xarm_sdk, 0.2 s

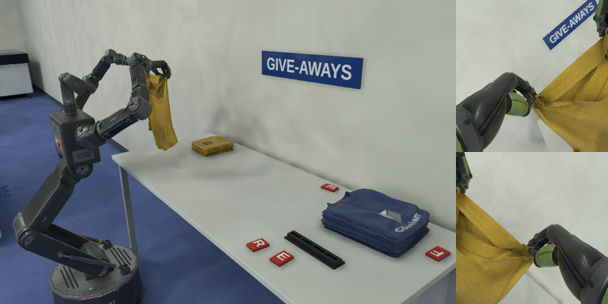R 497 -145 538, 52 16 -84, 80 25 54, 0, tips 17 51 120, 23 60 126, 3 55 125, -13 50 122, -27 52 109. L 504 120 532, 50 -18 -85, -80 28 -53, 0, tips 15 -49 120, 22 -60 126, 5 -57 125, -12 -51 122, -27 -53 110. Base. Camera -386 -2026 828, 53 78 -34, 82 -57 -3
right.set_servo_cartesian([497.2, -145.4, 537.6, 147.2, -0.1, 107.5])
right.set_gripper_position(0)
right.move_thumb(16.7, 51.5, 119.6)
right.move_index(22.8, 59.6, 126.4)
right.move_middle(3.4, 55.2, 125.2)
right.move_ring(-12.7, 50.0, 122.0)
right.move_little(-27.4, 51.8, 109.3)
left.set_servo_cartesian([504.3, 119.5, 532.1, -148.1, -0.2, -109.1])
left.set_gripper_position(0)
left.move_thumb(15.2, -49.4, 119.9)
left.move_index(21.5, -59.9, 125.7)
left.move_middle(4.6, -57.1, 125.5)
left.move_ring(-12.5, -51.2, 121.9)
left.move_little(-27.3, -53.2, 109.6)
base.move(0.0, 0.0, 0.0)

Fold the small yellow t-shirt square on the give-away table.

right.set_servo_cartesian([497.2, -145.4, 537.7, 147.2, -0.1, 107.4])
right.move_thumb(21.6, 81.1, 99.3)
right.move_index(18.8, 30.3, 112.2)
right.move_middle(4.7, 43.3, 118.8)
right.move_ring(-12.7, 49.9, 122.1)
right.move_little(-27.4, 51.7, 109.3)
left.set_servo_cartesian([504.2, 119.7, 532.2, -148.1, -0.2, -109.1])
left.move_thumb(20.9, -79.2, 99.8)
left.move_index(19.6, -33.2, 113.3)
left.move_middle(5.1, -44.3, 118.8)
left.move_ring(-12.5, -51.9, 121.9)
left.move_little(-27.2, -53.1, 109.6)
base.move(0.0, 0.1, 0.0)
